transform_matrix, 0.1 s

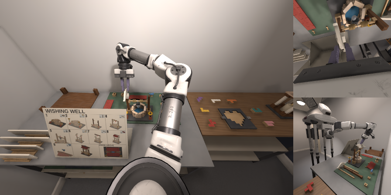R 730 149 249, -43 0 -90, -1 -100 0, 20. Base. Camera 252 2 641, 72 2 -70, 3 -100 0
matrix: 0.903 -0.008 -0.429 0.730 -0.008 -1.000 0.002 0.149 -0.429 0.002 -0.903 0.249; gripper: 0.020
base: 0.000 0.000 0.000

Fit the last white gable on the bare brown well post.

matrix: 0.909 -0.072 -0.411 0.735 -0.067 -0.997 0.025 0.134 -0.412 0.005 -0.911 0.266; gripper: 0.030
